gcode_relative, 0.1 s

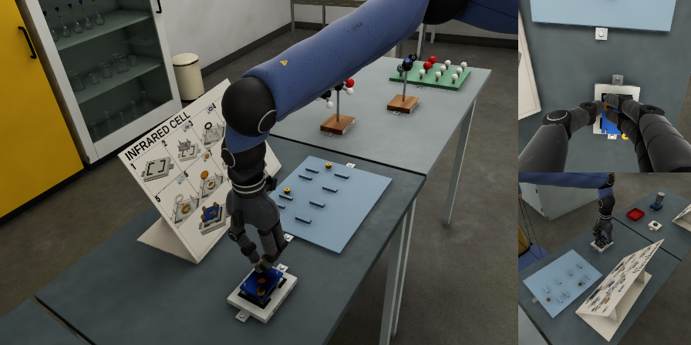R 844 228 55, 0 1 -100, -99 10 0, 0, tips 0 -12 177, 15 9 178, -15 12 178. Camera 491 718 684, 46 -69 -57, -86 -49 -10

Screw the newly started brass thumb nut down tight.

G91 G1 X-0.3 Y-0.9 Z-0.4 A0.1 B0.0 C-10.8 S0.2
